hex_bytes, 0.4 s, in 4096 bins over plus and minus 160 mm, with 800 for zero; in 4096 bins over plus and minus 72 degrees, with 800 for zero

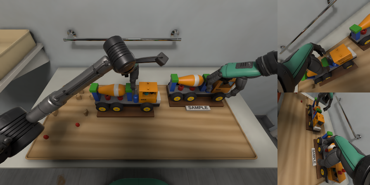R 303 355 304, 0 100 1, -84 0 54, 50, tips 15 14 124, 23 79 125, 6 80 126, -10 40 66, -21 39 60. L -20 356 354, 3 100 1, -4 1 -100, 47, tips 15 -15 125, 24 -78 126, 7 -77 125, -10 -40 66, -21 -39 59. Base. Head 0 43. Camera 1293, 0 77 64, 100 0 0

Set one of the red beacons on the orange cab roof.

8008008008008008007A48008008008008008008008008008008008008008008003B39F27E77FB7F583FA6E8017D3801800832800800824800800800800800800800800800800800800
